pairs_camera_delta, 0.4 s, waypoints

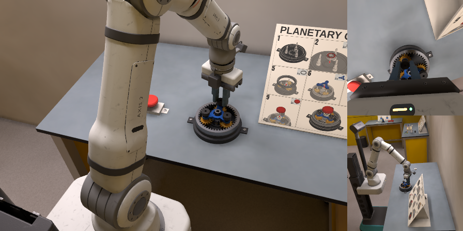R 144 -48 938, 7 71 70, 76 41 -50, 24. Camera 710, -7 -71 -70

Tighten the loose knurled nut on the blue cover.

position x=+0 y=-1 z=+1 rotation rx=+3.8 ry=+36.5 rz=+35.7 grip=-11
